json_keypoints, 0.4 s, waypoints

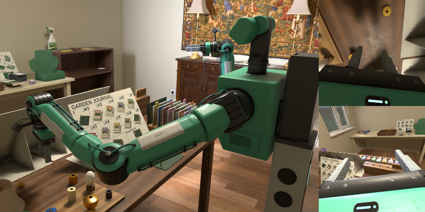R 519 -313 473, 91 41 -7, 42 -91 4, 110. L 648 542 115, 3 -2 -100, 95 -30 3, 46. Base. Camera -225 1114 612, 52 -80 -29, -83 -55 3
{"right": {"points": [409.9, -362.3, 481.7, 491.8, -253.7, 470.3, 545.9, -371.8, 475.6]}, "left": {"points": [645.1, 544.0, 234.4, 679.4, 531.8, 115.5, 616.9, 551.8, 113.5]}, "base": [0.0, 0.0, 0.000]}

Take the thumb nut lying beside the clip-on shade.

{"right": {"points": [409.3, -362.5, 481.7, 491.1, -253.9, 470.5, 545.3, -371.9, 475.8]}, "left": {"points": [652.1, 551.8, 230.9, 682.7, 541.2, 110.8, 619.6, 559.4, 111.0]}, "base": [0.0, 0.2, -0.001]}
